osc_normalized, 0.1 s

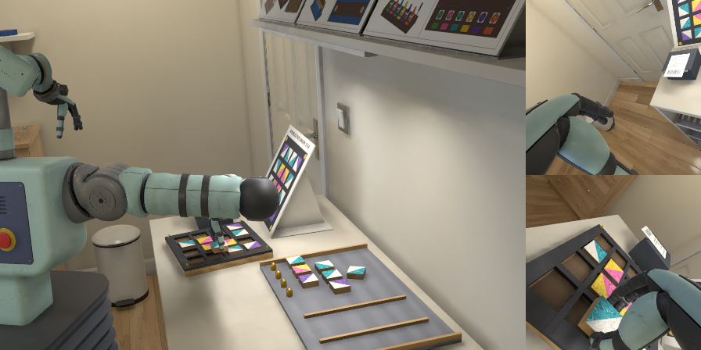R 405 -333 60, 1 -1 -100, 85 52 0, 35, tips 13 15 104, 17 63 105, 4 63 105. L 402 54 379, -1 0 -100, -100 0 1, 81, tips 13 10 103, 18 -89 104, 3 -90 105. Base. Camera -1067 -868 717, 92 25 -29, 24 -97 -8

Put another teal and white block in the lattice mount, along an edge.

[0.000, 0.014, -0.001, 0.000, 0.000, 0.000, 0.50, 0.000, 0.000, 0.000, 0.000, 0.000, 0.000, 0.000, 0.000, 0.000, 0.000, 0.000, 0.000, 0.000, 0.000, 0.000, -1.00, 0.000, 0.000, 0.000, 0.000, 0.000, 0.000, 0.000, 0.000, 0.000, 0.000, 0.000, 0.000]
